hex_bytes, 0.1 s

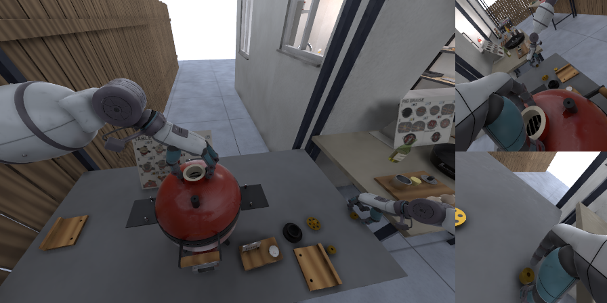R 614 697 344, 1 100 0, -29 0 96, 27, tips 21 25 153, 22 91 155, 9 54 93. L -101 353 307, 0 100 0, -99 0 -17, 64, tips 20 -15 153, 35 -100 155, 9 -99 154. Base. Head 12 41. Camera 733, 0 66 75, 100 0 0

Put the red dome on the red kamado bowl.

7FD801828800800800D087FF8288008007D98008008008007FF7FE7CB8008008005998018297F97FA7D88007FF7C77F9800800800800800
